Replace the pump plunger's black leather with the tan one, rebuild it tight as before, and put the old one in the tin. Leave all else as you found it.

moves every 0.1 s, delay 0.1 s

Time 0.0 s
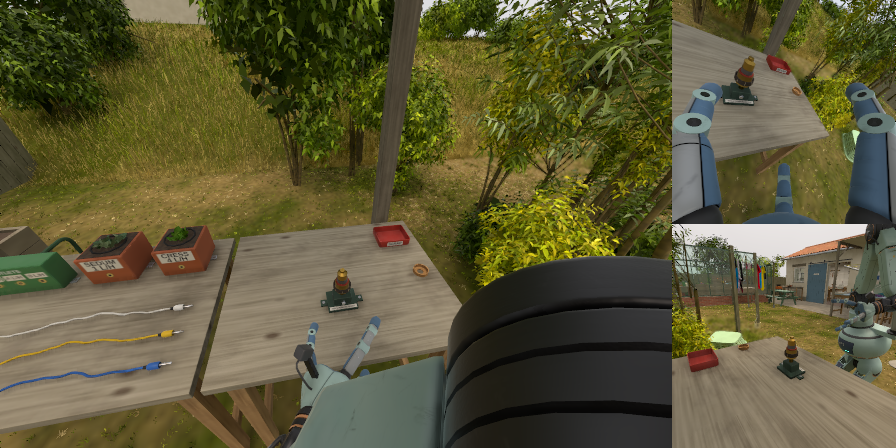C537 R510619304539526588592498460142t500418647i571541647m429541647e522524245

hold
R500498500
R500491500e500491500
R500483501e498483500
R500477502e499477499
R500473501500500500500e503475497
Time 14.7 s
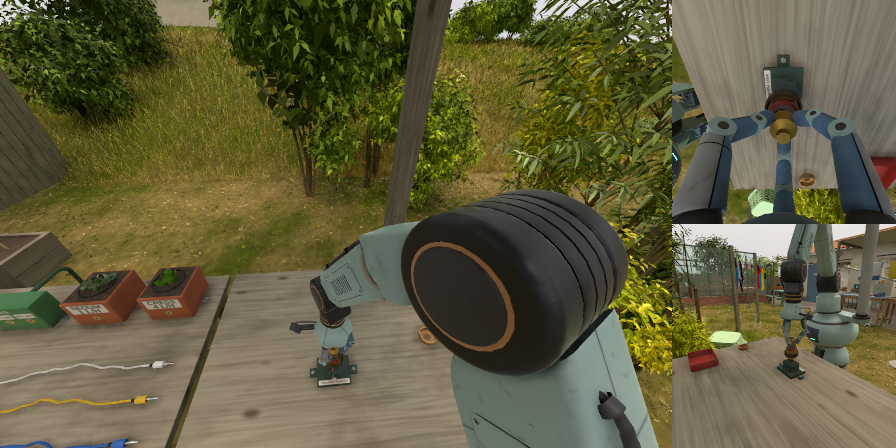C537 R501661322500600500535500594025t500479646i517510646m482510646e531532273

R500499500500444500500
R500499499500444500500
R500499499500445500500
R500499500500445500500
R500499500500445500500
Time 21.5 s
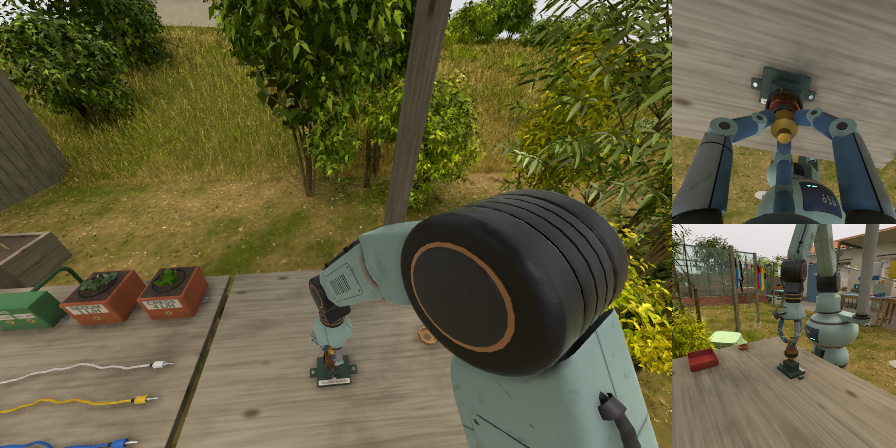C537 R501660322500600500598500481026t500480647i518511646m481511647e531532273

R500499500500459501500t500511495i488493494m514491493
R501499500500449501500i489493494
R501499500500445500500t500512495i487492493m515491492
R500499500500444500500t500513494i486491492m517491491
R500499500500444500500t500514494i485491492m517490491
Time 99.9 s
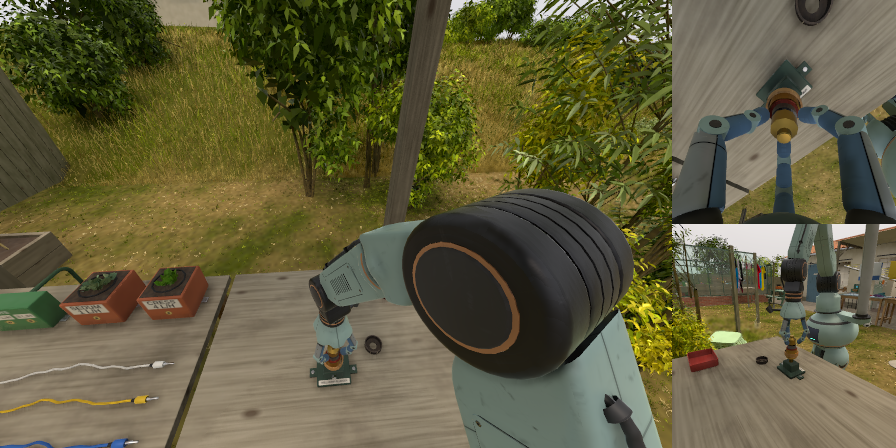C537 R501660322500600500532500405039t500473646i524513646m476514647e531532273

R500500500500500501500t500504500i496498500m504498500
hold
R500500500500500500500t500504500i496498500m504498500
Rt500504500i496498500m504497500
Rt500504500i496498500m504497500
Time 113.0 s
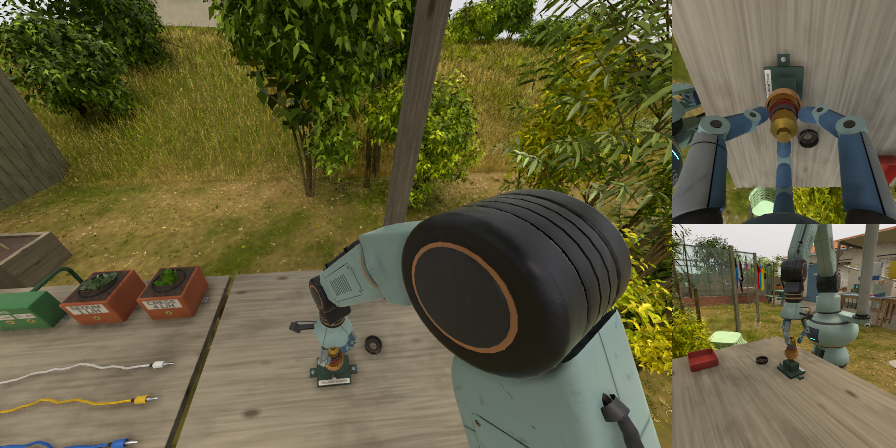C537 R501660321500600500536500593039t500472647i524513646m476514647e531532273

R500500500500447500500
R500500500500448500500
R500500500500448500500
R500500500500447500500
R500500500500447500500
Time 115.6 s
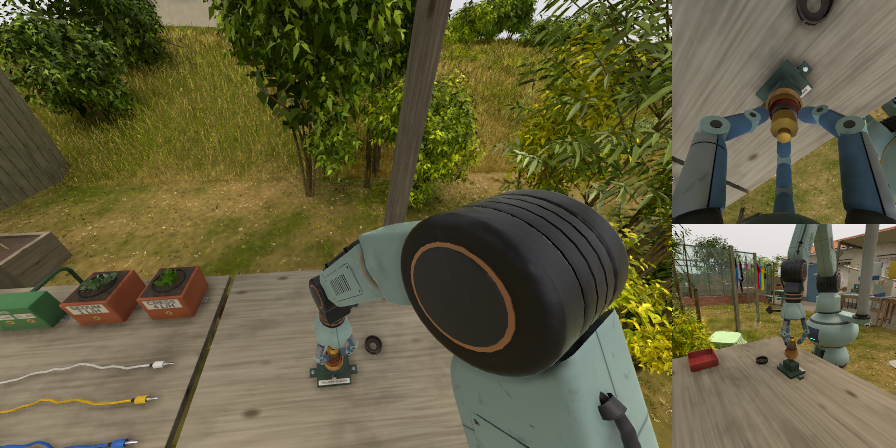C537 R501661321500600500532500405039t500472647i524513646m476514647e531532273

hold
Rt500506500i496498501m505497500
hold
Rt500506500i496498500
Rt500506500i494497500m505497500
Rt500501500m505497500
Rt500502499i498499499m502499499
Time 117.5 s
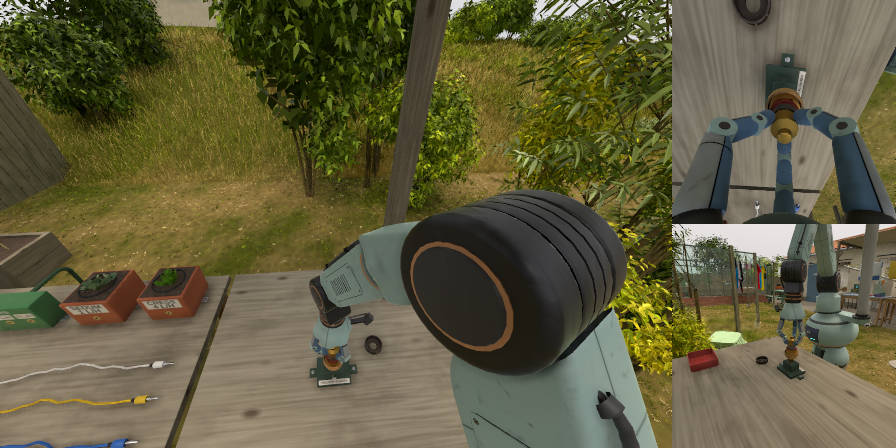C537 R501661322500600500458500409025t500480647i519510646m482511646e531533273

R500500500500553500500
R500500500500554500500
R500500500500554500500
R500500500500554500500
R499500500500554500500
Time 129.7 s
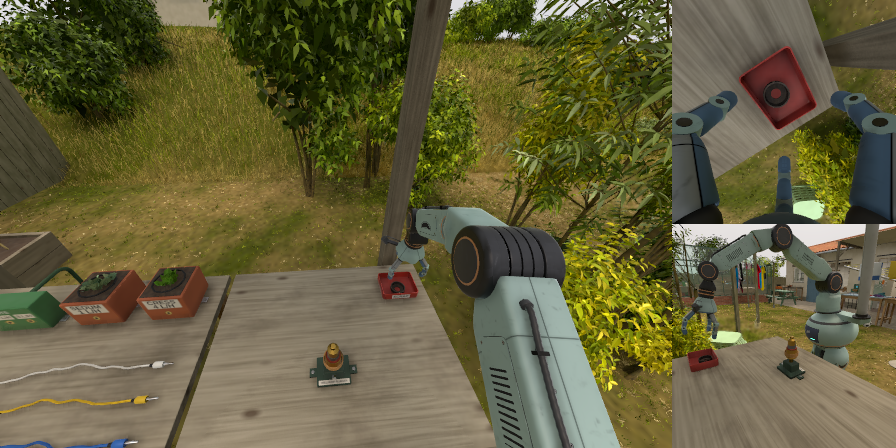C537 R567656393502597525583485554114t500435646i556533647m444533647e560557300

R498457468520500499500
R498463468519500499500
R498473474515500499500
R499483483509500500500
R500493492504500500500
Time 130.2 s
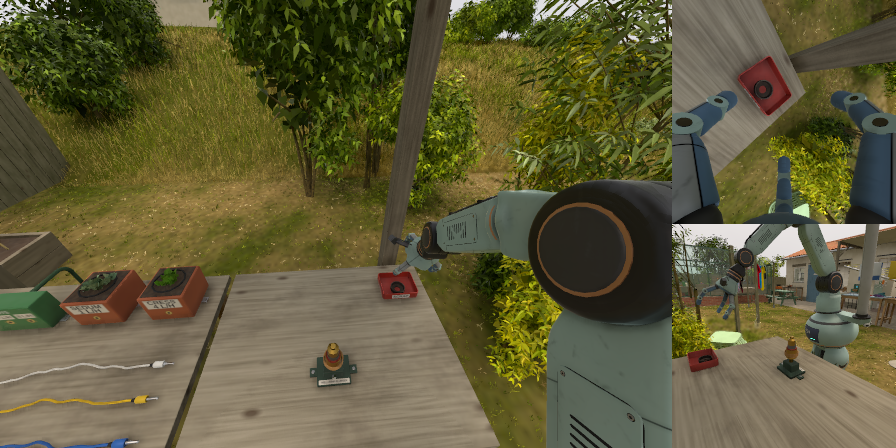C537 R566634377504581559582464544115t500435646i557533647m443533647e558528272

hold
hold
hold
hold
hold
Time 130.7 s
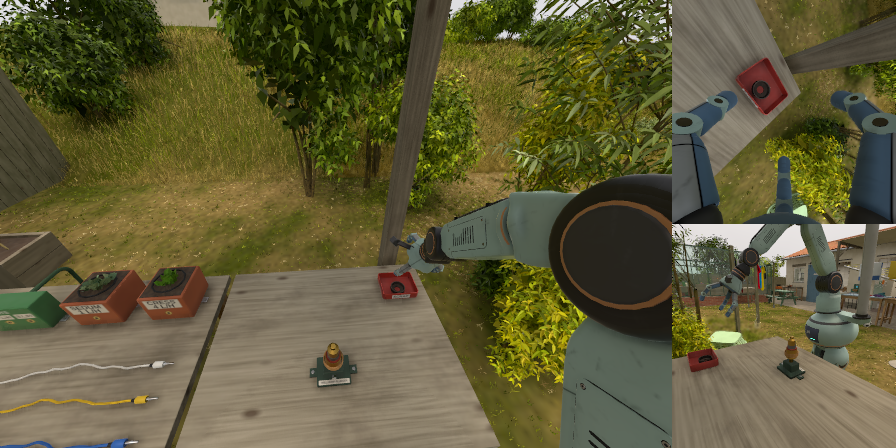C537 R566633376504580560582463543115t500435646i557533647m443533647e558528271

hold
hold
hold
hold
hold
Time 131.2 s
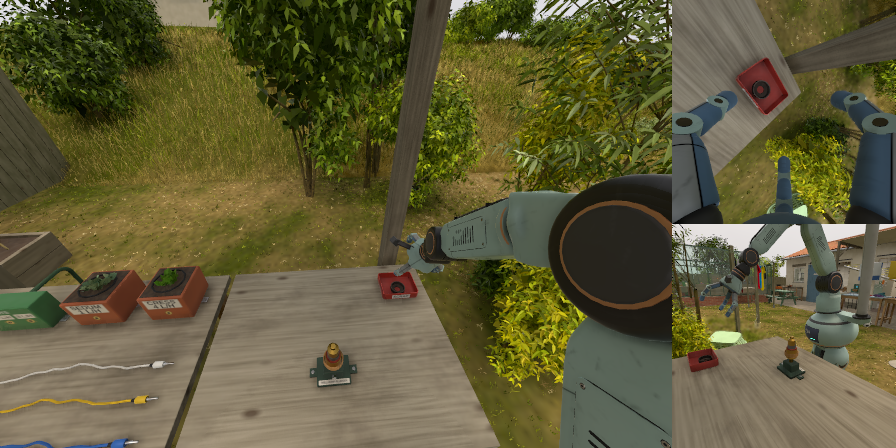C537 R566633376504580560582463543115t500435646i557533647m443533647e558528271

hold
hold
hold
hold
hold
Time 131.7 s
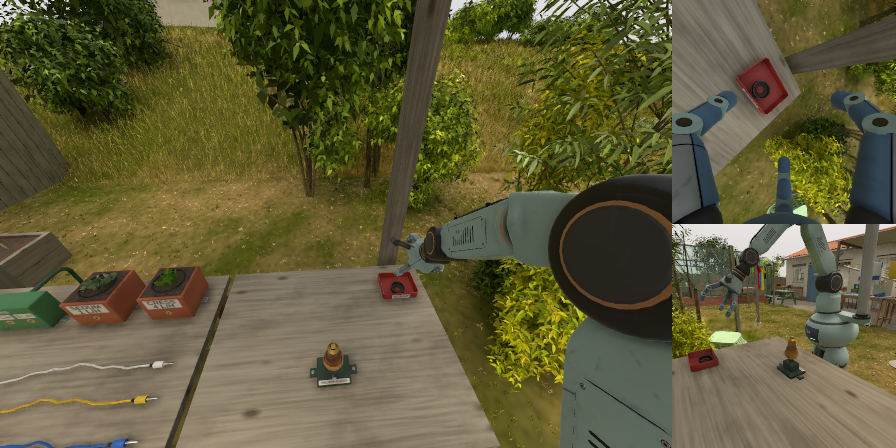C537 R566633376504580560582463543115t500435646i557533647m443533647e558528271

done
